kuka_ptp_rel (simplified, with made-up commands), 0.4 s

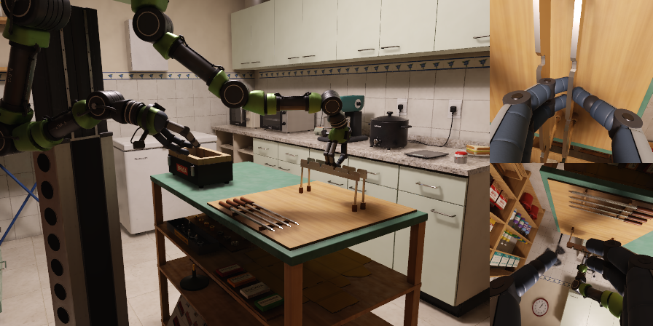R joints -11 -30 141 1 -35 -133, 439 -82 288, 53 59 -60, -84 41 -34, 34, tips 0 -26 146, 12 25 147, -12 25 147. L joints 23 44 46 -19 -67 -139, 679 490 142, -9 -16 -98, 50 85 -18, 0, tips 0 8 144, 12 -8 146, -12 -8 146. Torso joints 791. Base. Camera 1025 -883 440, -46 87 -20, 89 46 -2

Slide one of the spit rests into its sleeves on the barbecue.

L: PTP_REL {A1 0.06, A2 0.66, A3 12.00, A4 1.07, A5 -12.03, A6 -4.08}
